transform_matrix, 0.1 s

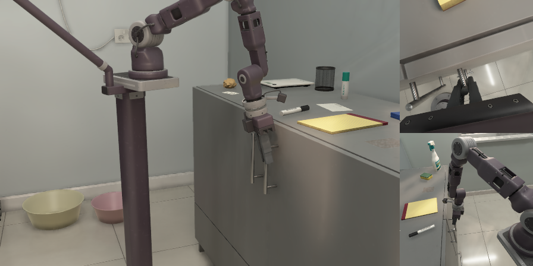R 474 181 760, 9 23 -97, 92 -38 0, 12. Camera 1317 -717 1168, -77 59 -26, 61 79 -1
matrix: 0.371 0.924 0.093 0.474 0.896 -0.383 0.226 0.181 0.244 0.000 -0.970 0.760; gripper: 0.012

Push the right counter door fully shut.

matrix: 0.378 0.920 0.101 0.476 0.888 -0.391 0.241 0.184 0.261 -0.002 -0.965 0.761; gripper: 0.000
